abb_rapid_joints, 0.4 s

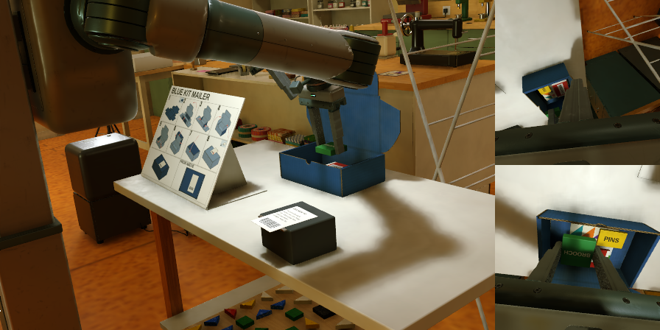R joints 72 12 -84 81 64 -85 66, 677 6 112, 16 1 -99, -5 100 1, 59. L joints 82 47 -89 72 112 -56 -75, 771 286 208, 26 -52 -81, 96 5 27, 0. Torso joints 775. Base. Camera -246 -1100 516, 49 82 -29, 84 -54 -10
T_ROB_R: MoveAbsJ [72.0,12.4,-83.7,81.4,63.9,-85.3,65.8], vmax, fine, tool0;
T_ROB_R: g_MoveTo 58.8;
T_ROB_L: MoveAbsJ [81.6,47.1,-89.3,72.1,111.6,-56.3,-75.4], vmax, fine, tool0;
T_ROB_L: g_MoveTo 0.0;
Set_torso [775.5];
Set_base [0.0,0.0,0.0];

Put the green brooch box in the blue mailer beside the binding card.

T_ROB_R: MoveAbsJ [71.3,12.3,-84.0,80.8,63.3,-84.6,65.5], vmax, fine, tool0;
T_ROB_R: g_MoveTo 56.3;
T_ROB_L: g_MoveTo 2.5;
